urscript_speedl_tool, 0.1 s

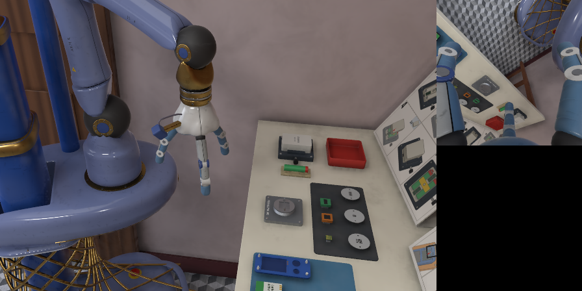R -37 505 705, 0 100 0, -25 0 97, 142, tips 0 -82 147, 71 41 147, -71 41 147. Base. Camera 681, 1 54 84, 100 -2 0

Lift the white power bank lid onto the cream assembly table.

speedl(in_tool([0.000, 0.000, 0.000, 0.00, 0.00, 0.00]), a=5)
rq_move(0)
set_thumb([0.000, 0.000, 0.000])
set_index([0.000, 0.000, 0.000])
set_middle([0.000, 0.000, 0.000])
set_base([0.142, -0.064, 0.01])
